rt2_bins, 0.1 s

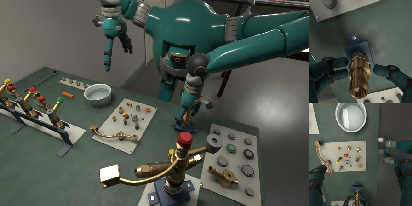R 418 -163 248, -1 0 -100, -100 -1 1, 126, tips 0 -75 146, 12 74 147, -12 74 147. L 447 138 66, 1 0 -100, 94 -33 1, 42, tips 0 30 129, 12 -28 130, -12 -29 131. Base. Camera 881 174 537, -67 -27 -69, -39 92 2

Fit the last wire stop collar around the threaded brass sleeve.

0 128 128 128 128 128 128 0 128 128 128 128 128 128 128 128 128 128 130 131 128 128 126 164 128 128 128 128 128 128 128 128 128 128 128 128
